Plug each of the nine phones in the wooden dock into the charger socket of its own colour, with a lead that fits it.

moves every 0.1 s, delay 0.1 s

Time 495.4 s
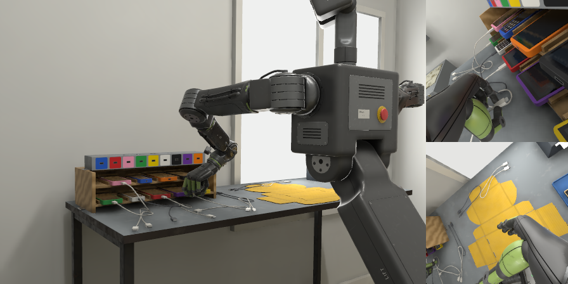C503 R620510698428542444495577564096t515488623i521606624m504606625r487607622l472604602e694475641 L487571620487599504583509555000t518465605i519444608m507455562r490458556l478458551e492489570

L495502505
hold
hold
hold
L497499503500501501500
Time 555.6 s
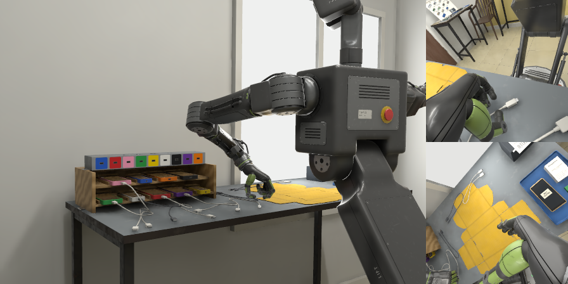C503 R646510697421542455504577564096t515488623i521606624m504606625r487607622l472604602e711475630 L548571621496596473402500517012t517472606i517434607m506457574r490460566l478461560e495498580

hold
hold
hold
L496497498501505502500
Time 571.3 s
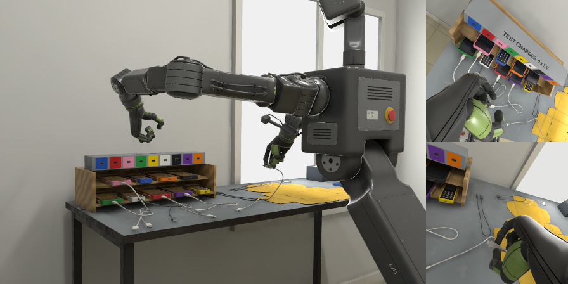C503 R558544626476597497486499599001t517536606i520558608m506545563r490543556l478542551e617487663 L460511590577541548558423473012t517472606i517434607m506457574r490460566l478461560e488476502

R519499518500529504500e494474496
R519500517500529504500e494474495
R518499517502530503500e491472492
R519500517503530502500e492479492
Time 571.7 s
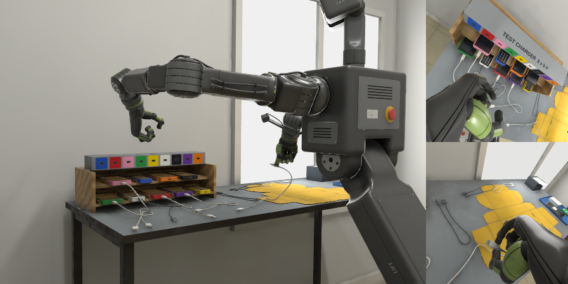C503 R567544635471595512537500593001t517536606i520558608m506545563r490543556l478542551e614473660 L460511590577541548558423472012t517472606i517434607m506457574r490460566l478461560e488476502

R518499517503530503500e495483494
R518499518503530503500e499492498
R518499518504529502500e500494499
R518500518504529502500e501493499
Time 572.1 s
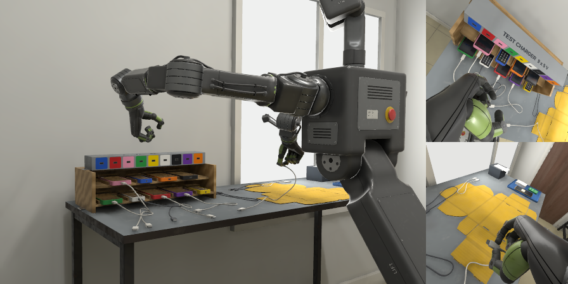C503 R573544643475593527570498571001t518536606i520558608m507545563r490543556l478542551e613468659 L460511590577541548558423472012t517472606i517434607m506457574r490460566l478461560e488476502

R517499517503529503500e505496502
R517499516503528503500
R515499514503523502500
R512500512502519501500
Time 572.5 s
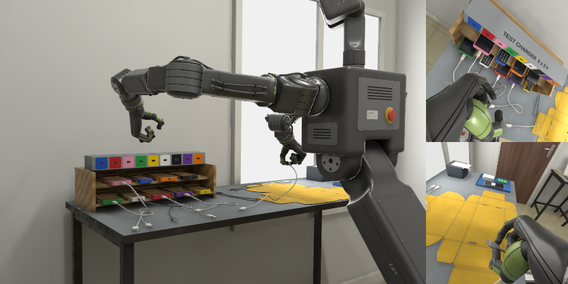C503 R582544652488590541595499530001t518536606i520558608m506545563r490543556l478542551e616468661 L460511590577541548558423473012t517472606i517434607m506457574r490460566l478461560e488476502

R509500510502515501500
R508500507502512501500
R505499503
R502499501500502500500
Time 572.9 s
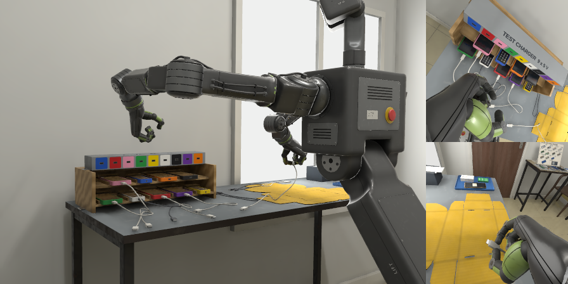C503 R586544656496589546600500509001t518536606i520558608m506545563r490543556l478542551e618469662 L460511590577541548558423473012t517472606i517434607m506457574r490460566l478461560e488476502

hold
hold
hold
R502499500
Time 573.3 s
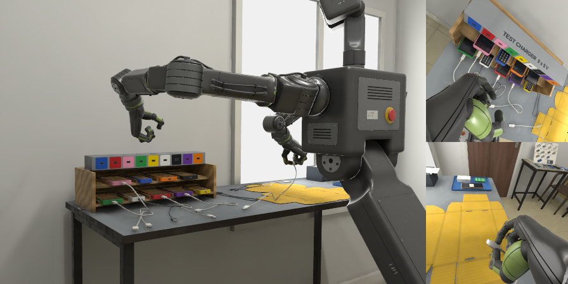C503 R585544656497589545600500508001t518536606i520558608m507545563r490543556l478542551e618469662 L460511590577541548558423473012t517472606i517434607m506457574r490460566l478461560e488476502

B501503504
B503511514
B505521526
Rt504516491 B507531537
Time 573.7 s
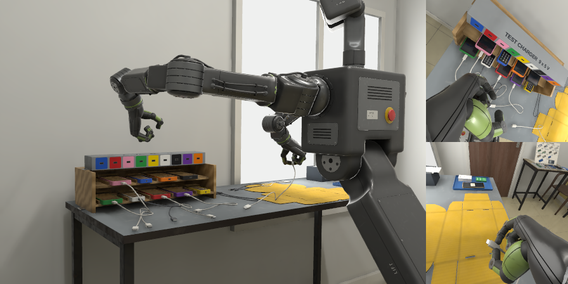C503 R581544655495589545599500511001t518536606i520558608m507545563r490543556l478542551e609469661 L457510586576542550559424474012t517472606i517434607m506457574r490460566l478461560e486476496

B508539547
B509545556
B510550562
B511552565
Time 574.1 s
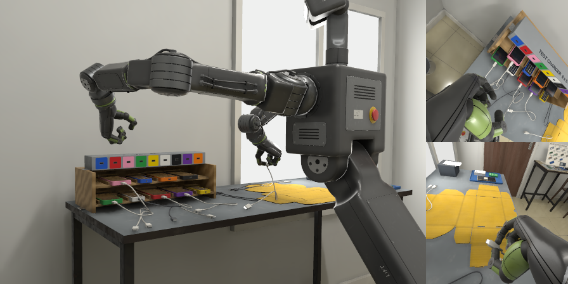C503 R548544640489589544597500526001t519536606i520558608m507545563r490543556l478542551e573469650 L436511553567541561562423484012t517472606i517434607m506457574r490460566l478461560e479476467

B510553566
B510552564
B510549560
B509544555
